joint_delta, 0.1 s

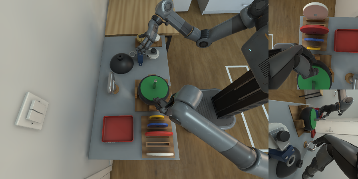R joints 29 13 24 91 -130 87 71, 656 -233 169, 74 -2 -67, 3 100 0, 96, tips 17 -13 122, 29 106 123, 6 107 125, -18 107 121. L joints 56 60 -47 93 -100 81 -13, 605 130 143, 52 -61 -60, 34 -50 80, 18, tips 17 -29 123, 25 -64 125, 6 -62 123, -14 -63 119. Torso joints 569. Camera 707 339 774, 1 -42 -91, -100 6 -4

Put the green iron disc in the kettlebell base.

R500500500499500499500500 L535531472543438543505502t500500500i500499500m500497501r500499501
